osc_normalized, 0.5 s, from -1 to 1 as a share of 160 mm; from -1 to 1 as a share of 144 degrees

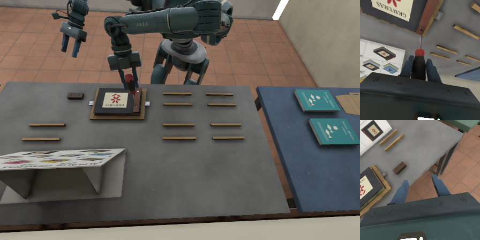R 451 -358 998, 70 0 -71, 0 -100 0, 60. L 485 59 1051, 31 37 -88, -68 73 7, 33. Base. Camera 814 436 1583, -48 -21 -85, -51 86 7

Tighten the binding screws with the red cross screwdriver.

[0.000, 0.000, 0.000, 0.000, 0.000, 0.000, -0.09, 0.007, 0.005, -0.013, 0.000, -0.001, -0.003, 1.00, 0.000, 0.000, 0.000]
